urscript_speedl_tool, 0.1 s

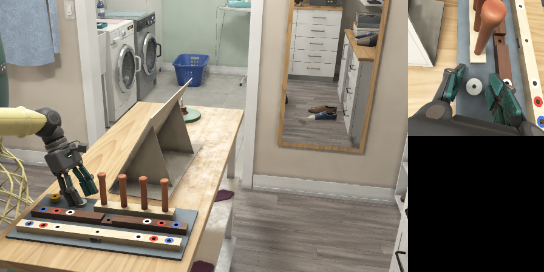R -343 672 1114, 41 89 -21, -46 0 -89, 54. Camera 715, 0 40 92, 100 -1 0

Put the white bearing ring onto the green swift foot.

speedl(in_tool([-0.001, 0.005, 0.026, 0.00, 0.00, 0.00]), a=5)
rq_move(133)
